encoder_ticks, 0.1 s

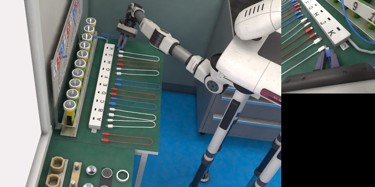R joints 6 93 118 41 93 107 41, 856 -135 796, -7 67 -74, 99 11 0, 15. Torso joints 561. Base. Camera 24 1297 2285, 28 -60 -75, -84 -53 12
2115,3109,3392,2520,3109,3266,2514,15,561,0,0,2048

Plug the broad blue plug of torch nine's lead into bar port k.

2115,3109,3392,2520,3109,3266,2515,0,561,0,0,2048
